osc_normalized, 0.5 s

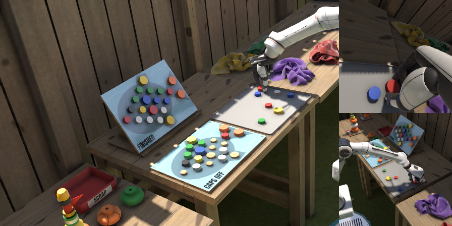R 731 -39 846, 0 0 -100, 93 -36 0, 21, tips 22 37 177, 22 96 178, 9 62 105, -14 58 94, -30 55 84. Base. Camera -575 1289 1764, 75 -46 -47, -58 -80 -16

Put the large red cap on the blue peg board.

[-0.029, 0.054, 0.128, 0.000, 0.000, 0.000, 0.95, 0.007, 0.074, -0.018, 0.007, -0.069, -0.019, 0.001, 0.000, -0.050, 0.001, -0.001, -0.036, 0.005, 0.006, -0.039, 0.000, 0.000, 0.000]
